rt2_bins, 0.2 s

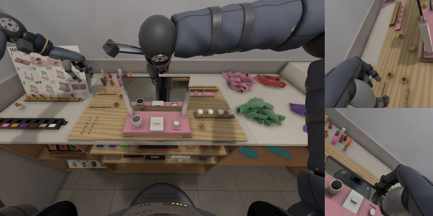R 491 30 1064, 14 2 -99, 99 3 15, 0, tips 15 40 123, 23 52 125, 6 52 125, -10 43 55, -22 42 51. L 564 355 1034, 0 0 -100, -64 77 0, 20, tips 16 -23 125, 15 -72 126, 6 -43 74, -10 -40 66, -21 -39 59. Base. Head 0 48. Camera 129 0 1306, 67 0 -74, 0 -100 0

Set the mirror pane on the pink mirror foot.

0 128 128 105 128 128 128 255 128 128 128 128 128 128 128 128 128 128 128 128 128 128 128 128 128 128 128 128 128 202 128 128 128 128 128 128 128 128 128 128 128 128 128 128 128 128 128 128 128 128
